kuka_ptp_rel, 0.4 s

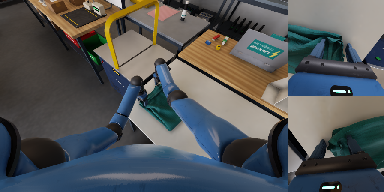R joints -10 44 42 -5 -94 -125, 636 -135 19, -11 -12 -99, -69 -71 16, 68. L joints -22 18 87 10 -106 -20, 485 12 20, -10 -14 -98, 69 71 -17, 66. Torso joints 667. Base. Head 0 60. Camera 95 0 776, 50 0 -86, 0 -100 0

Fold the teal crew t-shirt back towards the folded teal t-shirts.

R: PTP_REL {A1 0.30, A2 -1.53, A3 2.91, A4 -0.07, A5 -1.33, A6 -0.44}
R: GRIP(68.3)
L: PTP_REL {A1 -0.64, A2 -0.39, A3 0.54, A4 0.04, A5 -0.02, A6 0.66}
SET_base({forward 2.2, left 2.2, turn_left 0.03})
